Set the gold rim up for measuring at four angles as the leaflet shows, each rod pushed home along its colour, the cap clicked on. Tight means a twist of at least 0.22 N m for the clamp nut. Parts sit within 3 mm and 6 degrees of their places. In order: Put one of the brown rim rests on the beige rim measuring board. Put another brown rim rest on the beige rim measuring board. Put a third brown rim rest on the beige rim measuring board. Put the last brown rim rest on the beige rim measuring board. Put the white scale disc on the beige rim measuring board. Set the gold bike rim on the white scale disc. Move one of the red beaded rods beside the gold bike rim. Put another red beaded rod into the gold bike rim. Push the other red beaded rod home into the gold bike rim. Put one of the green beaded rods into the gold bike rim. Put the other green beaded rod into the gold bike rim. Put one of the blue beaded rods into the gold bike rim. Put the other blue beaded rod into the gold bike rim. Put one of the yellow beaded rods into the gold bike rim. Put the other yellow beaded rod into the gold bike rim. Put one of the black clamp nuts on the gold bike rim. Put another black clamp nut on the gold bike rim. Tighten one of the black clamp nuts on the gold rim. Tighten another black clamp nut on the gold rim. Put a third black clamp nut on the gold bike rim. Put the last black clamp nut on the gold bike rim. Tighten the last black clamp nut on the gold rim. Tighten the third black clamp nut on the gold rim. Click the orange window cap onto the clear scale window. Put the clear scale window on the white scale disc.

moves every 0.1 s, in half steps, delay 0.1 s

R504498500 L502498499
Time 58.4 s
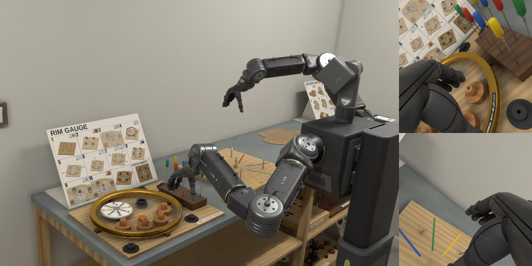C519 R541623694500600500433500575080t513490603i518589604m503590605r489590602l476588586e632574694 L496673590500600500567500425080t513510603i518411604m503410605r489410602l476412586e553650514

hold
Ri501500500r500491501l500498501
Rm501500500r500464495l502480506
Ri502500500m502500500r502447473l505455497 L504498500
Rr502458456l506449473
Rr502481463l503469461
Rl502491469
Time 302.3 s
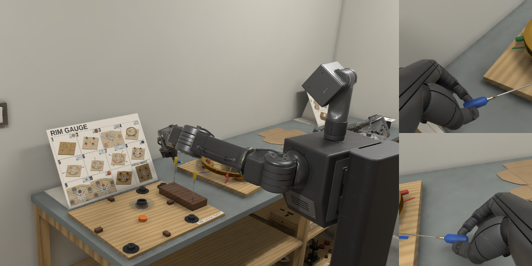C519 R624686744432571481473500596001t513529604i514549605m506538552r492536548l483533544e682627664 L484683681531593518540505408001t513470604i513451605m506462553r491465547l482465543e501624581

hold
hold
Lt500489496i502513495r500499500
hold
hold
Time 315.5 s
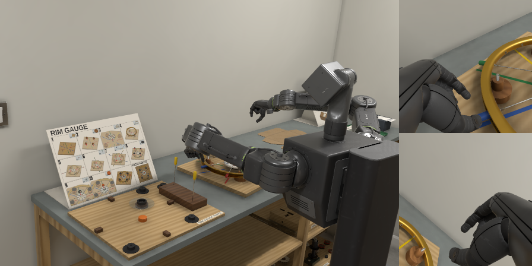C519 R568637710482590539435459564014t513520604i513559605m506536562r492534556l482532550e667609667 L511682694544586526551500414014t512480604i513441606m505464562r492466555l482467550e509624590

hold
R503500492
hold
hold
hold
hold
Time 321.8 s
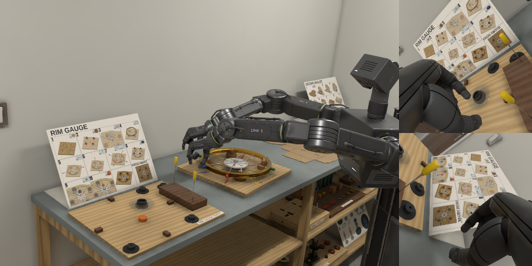C519 R497666678463592515410470468014t512520604i513559605m506536562r492534556l482532550e593620726 L505653607483599503586516451014t512480604i513441606m505464562r492466555l482467550e597604557

R493478460538492515500 L510500487472524516500
R492476454543492517500 L509500486468526517500
R491478452545492516500 L511502485466528518500
R491478452545490516500 L511502485466528518500
R490478454545490516500 L511502485466528518500
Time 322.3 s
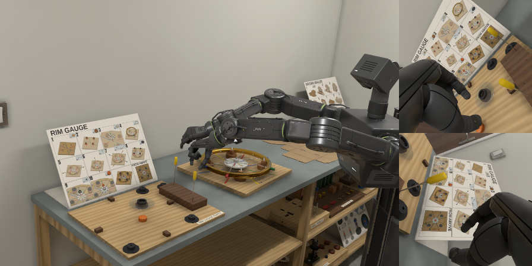C519 R494662671454582535415471456014t513520604i513559605m506536562r492534556l482532550e589619719 L505653604472595488575514436014t512480604i513441606m505464562r492466555l482467550e598603555

R490478454546490518500e476484439 L511502485468528517500
R490480454546492518500 L509502486468528517500
R490478454546492518500 L511504485468528517500
R490480454546492518500 L511504485466528518500
R491480456545492516500 L509504486468526517500e507490495
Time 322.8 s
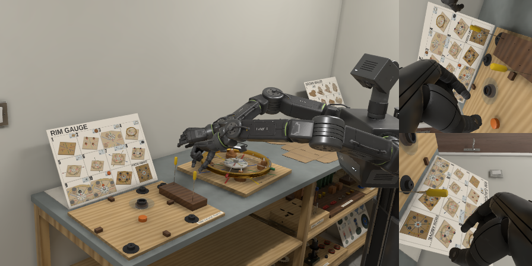C519 R491657663443562555421478443014t513520604i513559605m506536562r492534556l482532550e584616709 L506654601457587475560507420014t512480604i513441606m505464562r492466555l482467550e599601553

R490480454547490516500 L509502490477520513500
R491480456547490516500
R491480456546490518500
R489480457546490518500
R489480457546490518500e493500440 L503498501
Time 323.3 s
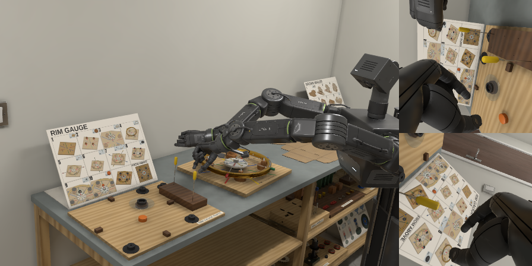C519 R489653655434536566427490433014t512520604i513559605m506536562r492534556l482532550e582615698 L507654599448580470551501414014t512480604i513441606m505464562r492466555l482467550e600599551

R491482461543492517500e495498439
R494484470531494513500e497500454
hold
hold
hold
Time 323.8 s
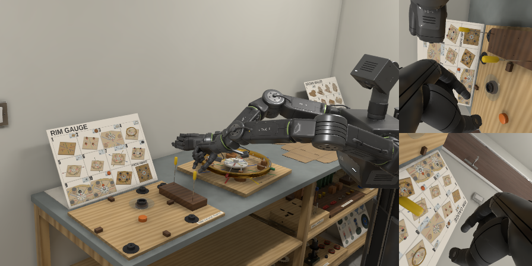C519 R486650649429514569430499428014t513520604i513559605m506536562r492534556l482532550e580614688 L507654599448580470551501414014t512480604i513441606m505464562r492466555l482467550e600599551

hold
hold
hold
R503500503
hold
hold
hold
R503500501
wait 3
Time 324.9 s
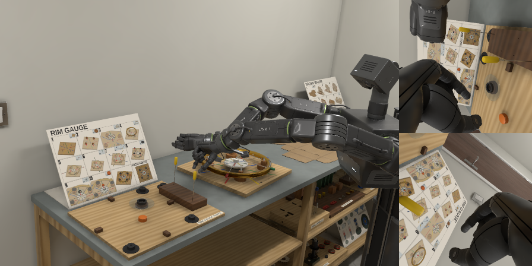C519 R486650649429514569430499428014t513520604i513559605m506536562r492534556l482532550e580614688 L507654599448580470551501414014t512480604i513441606m505464562r492466555l482467550e600599551

R504530499502500499500
R504560499
R504580499e494564491
R502580499e494570490
R502568499
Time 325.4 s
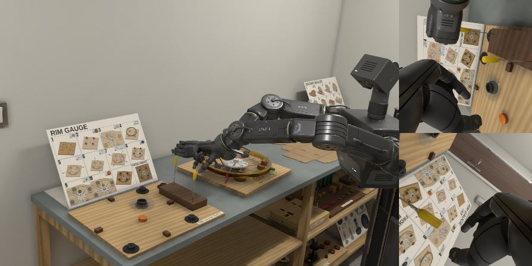C519 R487658649429513569430500428014t513520604i513559605m506536562r492534556l482532550e580619687 L507654599448580470551501414014t512480604i513441606m505464562r492466555l482467550e600599551

R503554501
R504534500500500500500
hold
hold
hold
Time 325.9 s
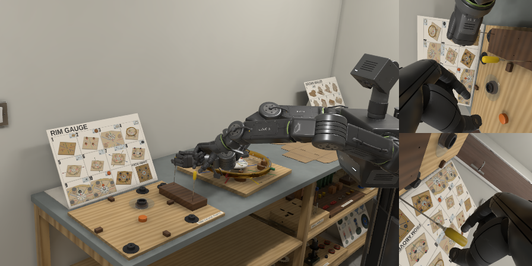C519 R487667649429514569430500428014t513520604i513559605m506536562r492534556l482532550e579627686 L507654599448580470551501414014t512480604i513441606m505464562r492466555l482467550e600599551

hold
Rt500502500i500497500
Rt500504500i500495500
Ri500495500
Rt500504500i500495500
Rt500503500i500495500
Rt500503500i501495500
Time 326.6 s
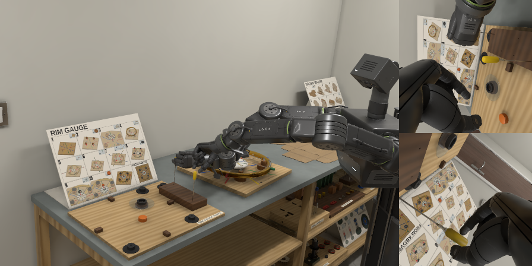C519 R487667649429514569430500428008t513524604i513553605m506536562r492534556l482532550e579627686 L507654599448580470551501414014t512480604i513441606m505464562r492466555l482467550e600599551

Rt500503500i501494500
Rt500504500i501494500
Rt500501500i500498499
Rt500505498i501494497m500500499r500500499
Rt501509497i502490496m500500497r500500497l501501498
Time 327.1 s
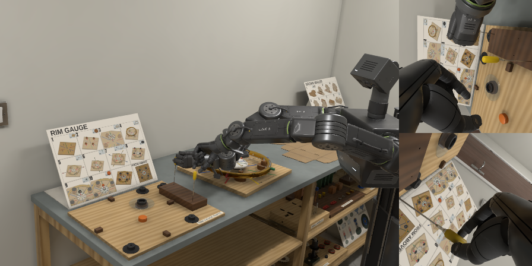C519 R487667649429514569430500428003t513527605i513548606m506536562r492534556l482532550e579627686 L507654599448580470551501414014t512480604i513441606m505464562r492466555l482467550e600599551

Rt501511496i502488495
Rm500500497r500500497
Rt501511497m500500497l500500498
Ri502489496r500500498
Rm500500497r499500498l500500498
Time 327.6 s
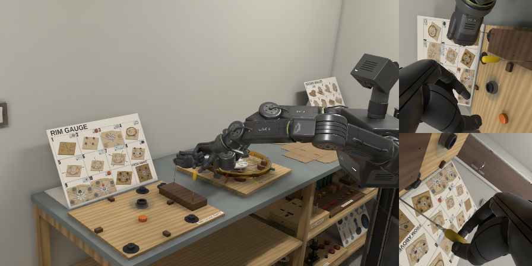C519 R486667649429514569430500428001t513528604i513547605m506537558r492534552l483533547e579627686 L507654599448580470551501414014t512480604i513441606m505464562r492466555l482467550e600599551

hold
Rm500500497r500500498l500501498
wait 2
R503492501m500501498r500501498l500501499
R503484501
R503466501
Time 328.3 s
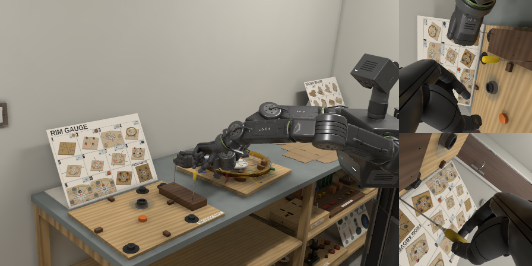C519 R487667649429514569430500428001t513528604i514548605m506537554r492534549l482534544e579627686 L507654599448580470551501414014t512480604i513441606m505464562r492466555l482467550e600599551

R504450505 L502496506
R508434520493504499500r499501499l500500499 L501488534
R516430541487508494500 L497480568
R527446578475514491500 L493472595498500501500
R535470609467518487500 L492470604
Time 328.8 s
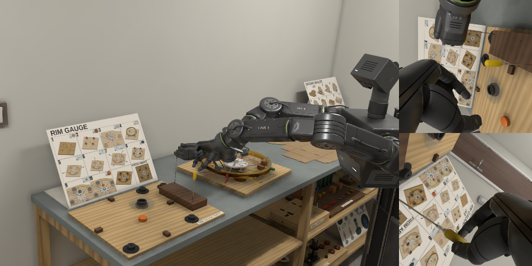C519 R487658651430516570429499429002t513528604i514548605m506538553r491535547l482535543e580622690 L506653602448580470551501414014t512480604i513441606m505464562r492466555l482467550e599599554

R542490632460522486500 L495476579e480514558
R545500639457524485500e537486619 L500486548
R547502640457524483500
R547504640457524483500
R548504642457526483500
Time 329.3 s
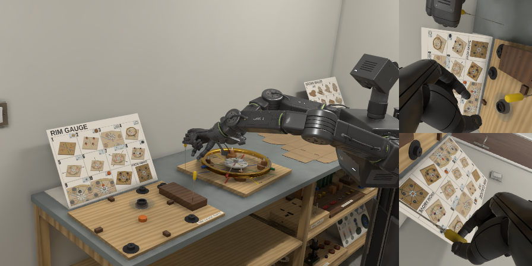C519 R495656674442540571420490440002t513528604i514548605m506538553r491535547l481535543e586617712 L505649617449580469551500414014t512480604i513441606m505464562r492466555l482467550e596600564

R548506642455526484500
R547506645455526484500e570504599
R547506645455526484500e573502591
R546506643457524483500
R548506642457524483500
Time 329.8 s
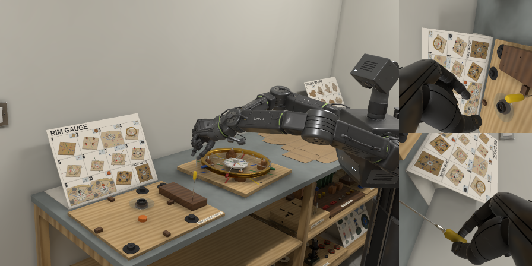C519 R505658702459566563411483459002t513528604i514548605m506538553r491535547l481535543e599618734 L505649617448580469551500414014t512480604i513441606m505464562r492466555l482467550e596600564

R548506642457524483500
R548506642457524483500
R546504643457526483500
R546504643457526483500
R546506643457524485500
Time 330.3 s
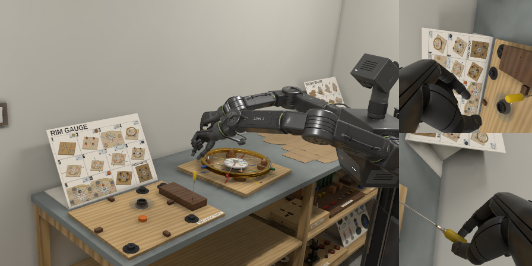C519 R514660729476586546404485479002t513528604i514548605m506538553r491535547l481535543e615620748 L505649617448580469551500414014t512480604i513441606m505464562r492466555l482467550e596600564

R546506643457524485500
R547506645457524485500
R549506644457524485500
R549508644457524485500
R546508637457524485500e499496496
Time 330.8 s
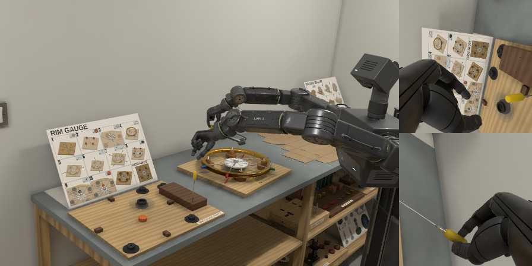C519 R524663757492598521400492498002t513528604i514548605m506538553r491535547l481535543e625623754 L505649617448580469551500414014t512480604i513441606m505464562r492466555l482467550e596600564

R535504598
R522500554483510494500
R509496518
hold
hold
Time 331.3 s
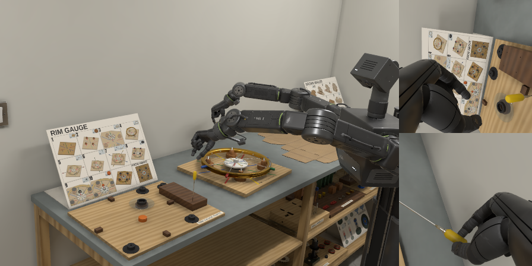C519 R530664775500600501400500510002t513528604i514548605m506538553r491535547l481535543e625622754 L505649617448580469551500414014t512480604i513441606m505464562r492466555l482467550e596600564

hold
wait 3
R502496495
hold
hold
hold
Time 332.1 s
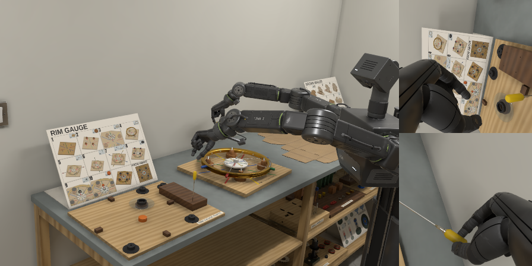C519 R530664775500600501400500510002t513528604i514548605m506538553r491535547l481535543e625622754 L505649617448580469551500414014t512480604i513441606m505464562r492466555l482467550e596600564

Rt502511496r500501500l501499501
hold
hold
Rl501499501
hold
Rl501499501
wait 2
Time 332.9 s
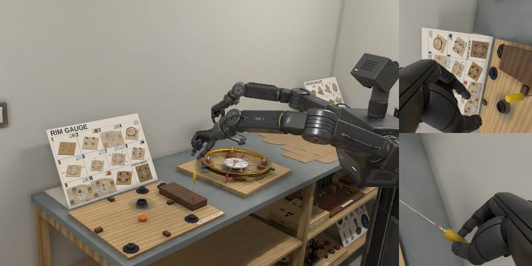C519 R530664775500600501400500510002t513528604i514548605m506538553r491536547l483533544e625622754 L505649617448580469551500414014t512480604i513441606m505464562r492466555l482467550e596600564

hold
L504530499e490532497
L504562499e484548498
L504582500
L502580499
L504568500
L504554500e490546497
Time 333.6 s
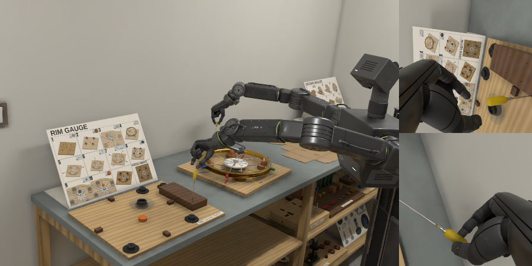C519 R530664775500600502400500510002t513528604i514548605m506538553r491536547l483533544e625622754 L505659617448580469551500414014t512480604i513441606m505464562r492466555l482467550e594606563

L504534500
hold
L503506497
hold
hold
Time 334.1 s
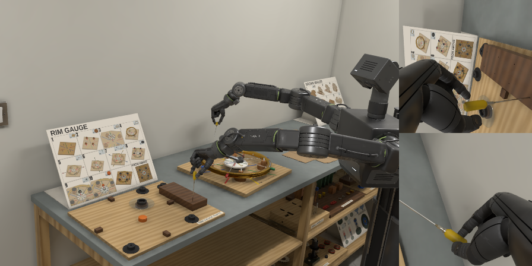C519 R530664775500600501400500510002t513528604i514548605m506538553r491536547l483533544e625622754 L505667617448580469551500414014t512480604i513441606m505464562r492466555l482467550e593612562

Lt500498500i499504500
Lt501495500i500506500
Li500506500
Lt500496500i501507499
Lt500497500i501507500
Lt500496500
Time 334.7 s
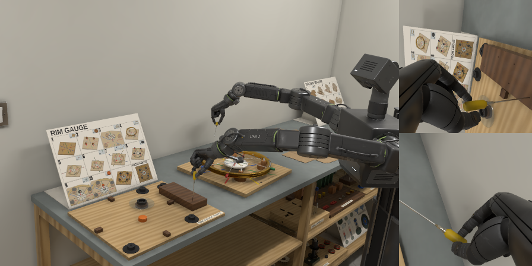C519 R530664775500600501400500510002t513528604i514548605m506538553r491536547l483533544e625622754 L505667617448580469551500414006t513475604i513448606m505464562r492466555l482467550e593612562

Lt500496500i500505500
Lt500498499i500504498
Lt500494498i501509497m500500498r500500499l501500499
Lt501489496i502512495m500500497r500500497l501500498
Lt501488496
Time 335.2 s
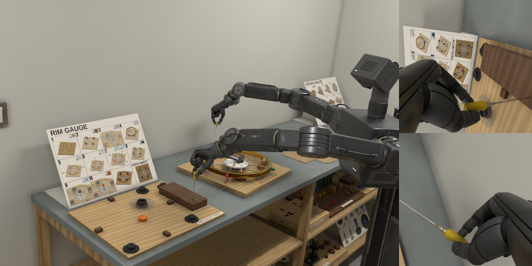C519 R530664775500600501400500510002t513528604i514548605m506538553r491536547l483533544e625622754 L505667617448580469551500414003t513474604i513453605m505464562r492466555l482467550e593612562

Lt501487496i502512495m500500497l501500498
Lr500500498l501500498
Lm500500497r500500498
Lt501489497i502509497r500500498l500500498
L504498499500498500500t501493498i501506498m500500497r500500498l500500498
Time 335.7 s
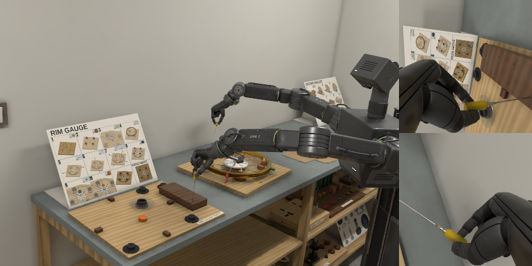C519 R530664775500600501400500510002t513528604i514548605m506538553r491536547l483533544e625622754 L505667617448580469551500414001t513473604i514454605m505463558r492467552l483467546e593612562

Lt501494499i501505499r500499498l500499499
Lt500495499m500499499r500499499
Li501506498r500499500l500499500
Lt500496499i500505498m500500501
Lt500498500i500501500m500501500
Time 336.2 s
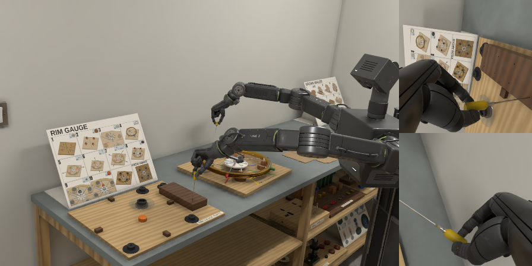C519 R530664775500600501400500510002t513528604i514548605m506538553r491536547l483533544e625622754 L505667617449580469552500414003t513473605i514453606m505463555r492466550l482466545e593611562

Lt500501500i500499500l500501500
Li500499500
Lt500502500i500498500r500501500
Lt500502500i500497500
Lt500505500i499493500m500500501r500500501l500500501
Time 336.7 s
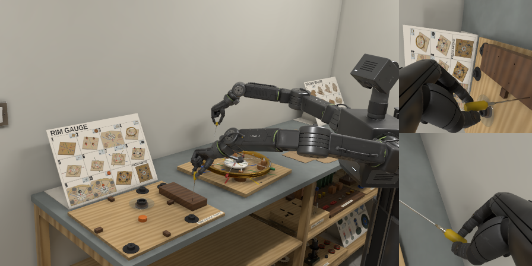C519 R530664775500600501400500510002t513528604i514548605m506538553r491536547l483533544e625622754 L505667617449580469552500414005t512475605i513451606m505464555r492466550l482467545e593611562

Lt500503500m500500504r500500503l500500502
Lt500501500l500500503
Lt500499500m500500504r500500503l501500503
Lm500500504r500500503l501500503
L506498498m500500502r500500502
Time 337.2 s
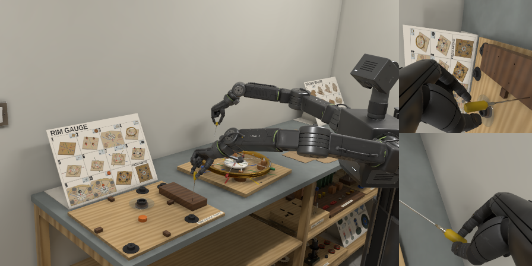C519 R530664775500600501400500510002t513528604i514548605m506538553r491536547l483533544e625622754 L505667617449580469552500414011t512478605i513444606m506464559r492466553l482467548e593611562

L506498500m500500502l500500501
Lr500500501
hold
hold
Lt500496500i500506500
Lt500494500i501508500
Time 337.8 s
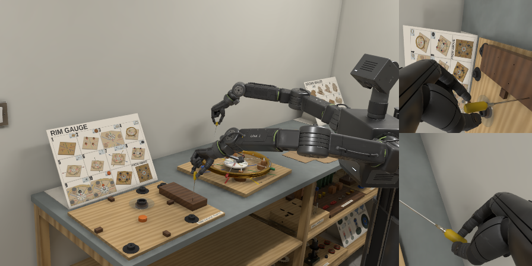C519 R530664775500600501400500510002t513528604i514548605m506538553r491536547l483533544e625622754 L505666617449580469552500414011t512477605i513444606m506464562r492466556l482467550e593611562

Lt500494500i501508500
Lt500494500i501508499
Lt501497499i501505498
Lt501493498i502509497m500500499r500500499
Lt501488495i502512495m500500497r500500497l500500498
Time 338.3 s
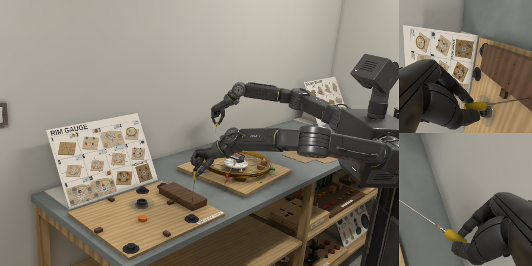C519 R530664775500600501400500510002t513528604i514548605m506538553r491536547l483533544e625622754 L506666617449580469552500414002t512473605i513452606m506464562r492466556l482467550e593611562

Lt501486495i502513495
Lm500500497l501500498
Lm500500497r500500498l501499498
Lr500500498
Lm500500497r500500498l500500498
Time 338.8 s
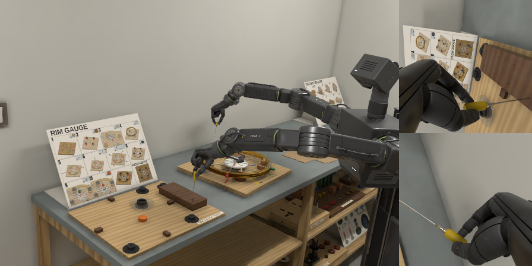C519 R530664775500600501400500510002t513528604i514548605m506538553r491536547l483533544e625622754 L505667617449580469552500414001t512472604i514453606m506464558r492466552l483467547e593611562

Lr500500498l500500498
hold
Lt502487496m500500498r500500498l500500498
R504504499
R502538499 L504492499
R503572501 L504484499m500499499r499499499l500499499
R502570499 L504468499
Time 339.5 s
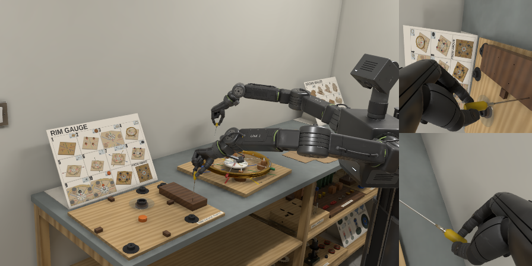C519 R530667775500600502400500510002t513528604i514548605m506538553r491536547l483533544e625623754 L506666617449580469552500414001t513472605i514453606m506464554r492467548l482467543e593611562

R504546499 L504452499502500499500
L506438498506496498500
L507432497513492495500r500499499l500499500
L508450499522486491500
L509476501529480486500
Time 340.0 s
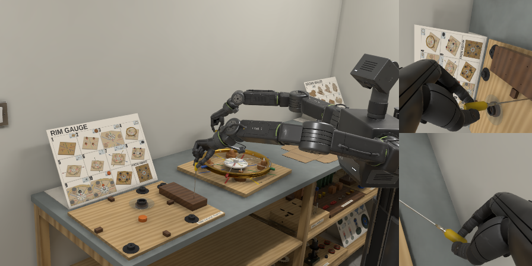C519 R530674775500600501400500510002t513528604i514548605m506538553r491536547l483533544e625625754 L506656617450582471554502416002t513472605i514453606m506463553r491465547l482465543e594608561

L510500503535476484500
L512512502538474483500e498510494
L513514499538474483500
L513514499538474483500
R504496499 L513512499538474483500
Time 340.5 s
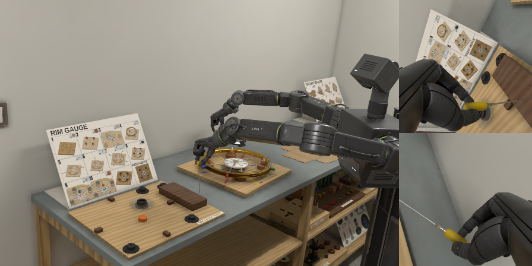C519 R530675775500600501400500510002t513528604i514548605m506538553r491536547l483533544e625625754 L508657618464592484567514428002t513472605i514453606m506463553r492465547l482465543e595608559

L513514501540474482500
L513516499540472482500
L513516499538472483500
L513514499538474483500
L513514501536476483500
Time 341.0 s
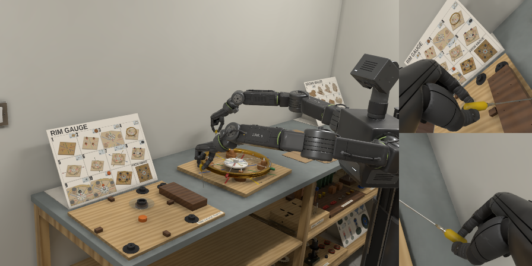C519 R530674775500600501400500510002t513528604i514548605m506538553r491536547l483533544e625625754 L510660619477597504582521446002t513472605i514453606m506463553r492465547l482465543e595611556

L510512498527482487500
L506506500
hold
hold
hold
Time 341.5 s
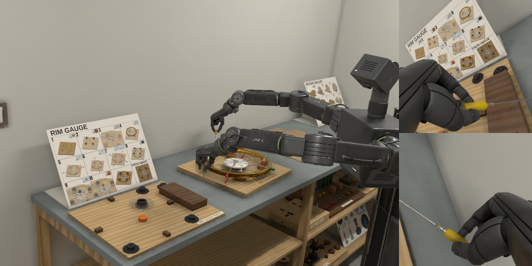C519 R530674775500600501400500510002t513528604i514548605m506538553r491536547l483533544e625625754 L511662620483597516588522457002t513472605i514453606m506463553r492465547l482465543e595614553

Li502512496r500499500l501501501
hold
hold
Lt502487496l501501501
hold
hold
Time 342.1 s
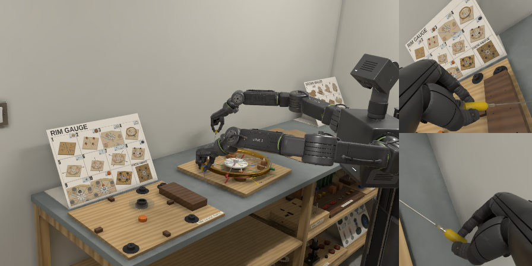C519 R530674775500600501400500510002t513528604i514548605m506538553r491536547l483533544e625625754 L511662620483597516588522457002t513472604i514453606m506463553r492464547l483466544e595614553

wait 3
B498497502
B491490508
B481479516
B471468523
B464460528
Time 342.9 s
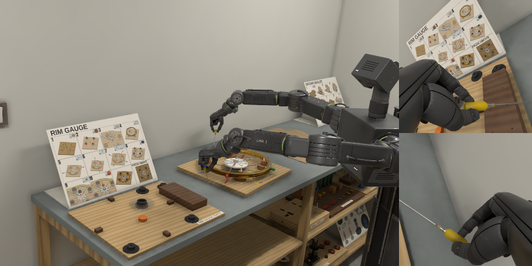C519 R529674776500600502400500507002t513528604i514548605m506538553r491536547l483533544e626625757 L515662620483597515589522460002t513472604i514452606m506463553r492464547l483466544e600614556

B459455531
B458453533
B460454532
B465460529
B471468523
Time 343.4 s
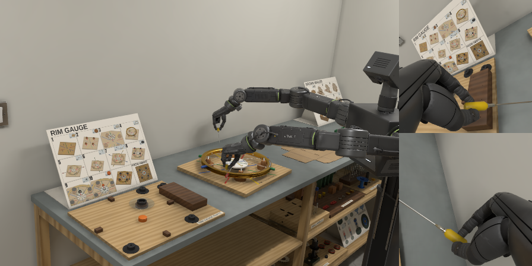C519 R532674785500600501400500496002t513528604i514548605m506538553r491536547l483533544e629625775 L536662629481597513593522470002t513472604i514452606m506463553r492464547l483466544e626614572

B480479516
B490490507
hold
hold
hold
